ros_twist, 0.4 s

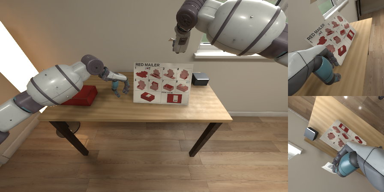R 904 -196 1204, 98 -3 -19, -19 1 -98, 0, tips 22 46 153, 31 61 153, 6 62 154. L 753 142 935, -7 -3 -100, -71 71 3, 31, tips 21 -32 153, 30 -83 154, 5 -83 154. Base. Head 0 43. Camera 214 -1 1411, 73 0 -68, 0 -100 0

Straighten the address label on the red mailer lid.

right_twist: {linear: {x: 0.000, y: 0.000, z: 0.000}, angular: {x: 0.00, y: 0.00, z: 0.00}}
right_gripper: {position: 0.000}
right_thumb: {thumb_x: 0.000, thumb_y: 0.000, thumb_z: 0.000}
right_index: {index_x: 0.000, index_y: 0.000, index_z: 0.000}
right_middle: {middle_x: 0.000, middle_y: 0.000, middle_z: 0.000}
left_twist: {linear: {x: 0.000, y: 0.000, z: 0.000}, angular: {x: 0.00, y: 0.00, z: 0.00}}
left_gripper: {position: 0.031}
left_thumb: {thumb_x: 0.000, thumb_y: 0.000, thumb_z: 0.000}
left_index: {index_x: 0.000, index_y: 0.000, index_z: 0.000}
left_middle: {middle_x: 0.000, middle_y: 0.000, middle_z: 0.000}
cmd_vel: {linear: {x: -0.009, y: 0.166}, angular: {z: 0.006}}
head: {pan: 0.00, tilt: 0.00}
